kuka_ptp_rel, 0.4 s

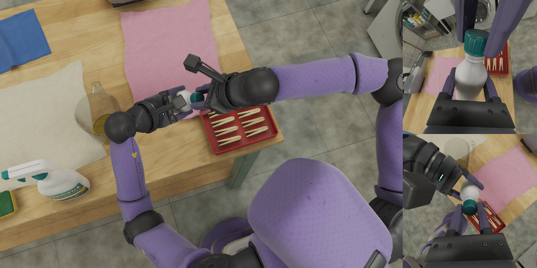R joints 118 20 -104 101 -91 47 -150, 398 79 318, 41 49 -77, 83 -56 8, 26. L joints 40 27 -7 95 -100 87 -77, 430 108 258, 32 -80 -50, -87 -4 -49, 46. Torso joints 463. Camera 96 175 994, 31 -11 -94, -31 -95 0

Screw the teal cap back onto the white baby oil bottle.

R: PTP_REL {A1 0.03, A2 -1.16, A3 -1.20, A4 -1.41, A5 0.84, A6 -1.23, A7 15.15}
R: GRIP(0.4)
L: PTP_REL {A1 0.08, A2 -0.02, A3 0.00, A4 -0.08, A5 0.08, A6 0.05, A7 -0.02}
L: GRIP(35.9)
